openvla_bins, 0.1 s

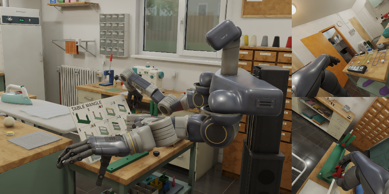R -88 62 1815, -17 96 20, 58 -7 81, 26, tips 15 26 124, 24 67 126, 7 67 125, -10 43 56, -22 41 51. L -169 194 759, -59 81 3, 77 55 32, 96, tips 15 12 123, 21 -106 124, 4 -106 125, -13 -107 122, -28 -104 102. Base. Camera 644, 3 -97 -22

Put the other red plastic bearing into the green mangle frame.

128 132 129 130 124 141 30 128 128 128 128 128 128 128 128 128 128 128 128 128 128 128 128 128 128 128 128 128 255 128 128 128 128 128 128 128 128 128 128 128 128 128 128 128 128 128 128
